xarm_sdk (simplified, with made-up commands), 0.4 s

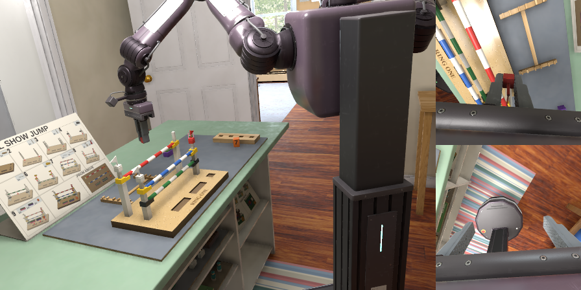R 420 -136 1099, 0 0 -100, 0 -100 0, 110. L 234 584 1023, 1 1 -100, 85 53 1, 17. Base. Camera -910 471 1379, 93 -10 -34, -15 -98 -11
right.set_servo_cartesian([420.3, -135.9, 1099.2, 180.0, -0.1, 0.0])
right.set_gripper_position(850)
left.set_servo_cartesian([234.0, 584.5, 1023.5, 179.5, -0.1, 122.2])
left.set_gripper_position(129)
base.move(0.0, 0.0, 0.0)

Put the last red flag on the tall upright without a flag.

right.set_servo_cartesian([420.1, -135.9, 1099.2, 180.0, -0.1, 0.0])
left.set_servo_cartesian([296.5, 507.6, 1064.0, 179.8, 0.3, 141.0])
left.set_gripper_position(75)
